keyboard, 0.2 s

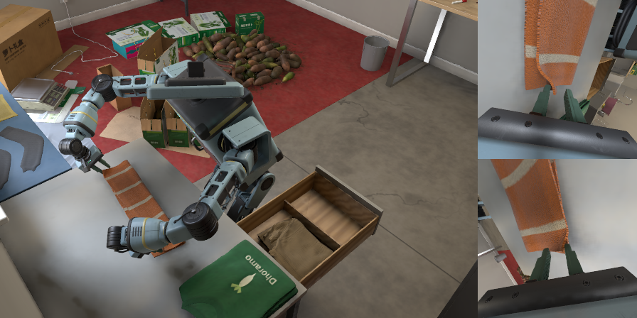R -581 1349 1394, 44 85 28, -72 52 -46, 28. L -264 1339 966, 61 71 36, 60 -71 37, 28. Base. Camera 1558, 1 68 74, 100 -2 0

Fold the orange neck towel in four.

R> a4 s3 L> a8 f2 s4 k1 j1
